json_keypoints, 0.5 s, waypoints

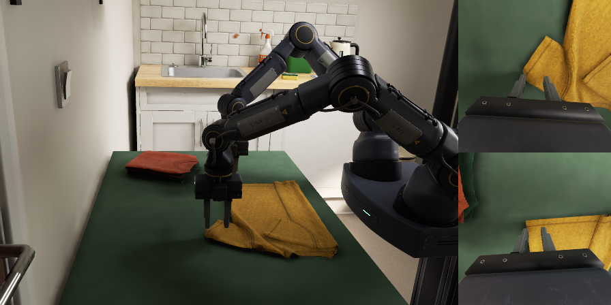R 523 -207 44, 0 0 -100, -100 2 0, 26. L 597 107 44, 0 0 -100, -100 2 0, 36. Base. Camera 726 1060 551, -15 -94 -32, -99 14 4
{"right": {"points": [522.9, -206.8, 163.7, 545.5, -207.6, 43.7, 499.7, -206.8, 43.8]}, "left": {"points": [597.0, 106.3, 163.9, 568.4, 107.2, 44.0, 624.8, 106.2, 43.8]}, "base": [0.0, 0.0, 0.000]}

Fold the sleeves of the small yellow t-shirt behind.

{"right": {"points": [523.4, -208.0, 136.7, 546.0, -208.9, 16.7, 500.3, -208.0, 16.8]}, "left": {"points": [593.8, 108.8, 136.9, 565.8, 108.6, 16.8, 622.3, 108.1, 16.9]}, "base": [0.1, 0.0, 0.000]}
